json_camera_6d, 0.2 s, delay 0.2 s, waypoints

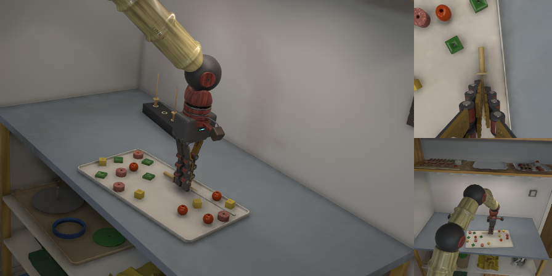R -52 103 1429, -16 89 43, 74 -18 64, 2. Base. Camera 691, 12 -91 -40
{"arm": {"position": [-0.052, 0.103, 1.429], "rotation": [-0.648, -0.424, 0.632, 0.745, -0.181, 0.642], "gripper": 0.002}, "base": [0.000, 0.000, 0.000]}

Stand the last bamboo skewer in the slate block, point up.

{"arm": {"position": [-0.049, 0.071, 1.419], "rotation": [-0.648, -0.423, 0.633, 0.745, -0.183, 0.641], "gripper": 0.000}, "base": [0.000, 0.001, 0.000]}
